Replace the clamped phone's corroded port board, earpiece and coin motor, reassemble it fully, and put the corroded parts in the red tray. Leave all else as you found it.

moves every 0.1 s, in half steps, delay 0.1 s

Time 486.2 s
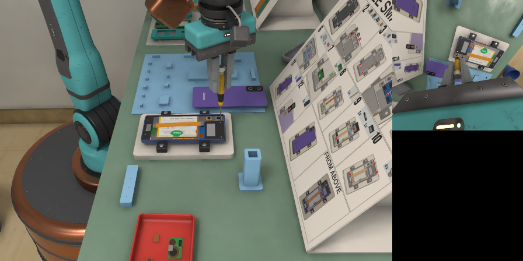C542 R508598389500600500414500449015

R499512502500516500500
R499508502500562500500
R499506502500606500500
R501506503500634500500
R502504501500648500500
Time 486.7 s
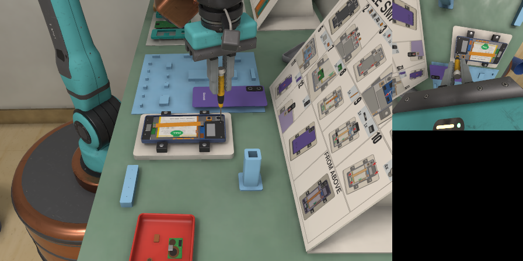C542 R508599389500600500403500475015

R502504501500652500500
R500506500500654500500
R500506500500654500500
R500506500501654498500
R500506500500652500500
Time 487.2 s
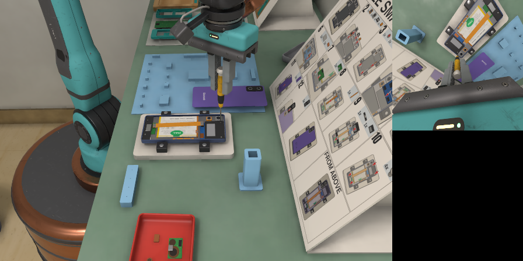C542 R508599389500600500427500568015

R500506500500652500500
R498506499500654500500
R498506499498654499500
R498506499498654499500
R498506499498654499500
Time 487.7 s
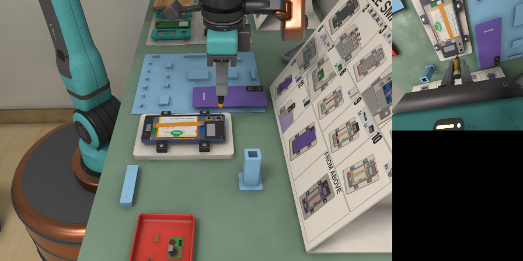C542 R508599388500600500518500598015

R498506499500654500500
R497506498500654500500
R497506498500654500500
R496506500500654500500
R497506501499654502500
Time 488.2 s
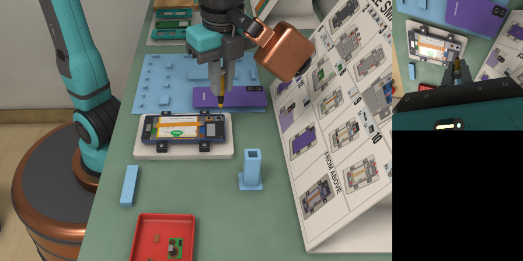C542 R508599388500600501593499536015

R497506501499654502500
R497506501499654502500
R497506501499654502500
R496504502500654500500
R496504502500654500500
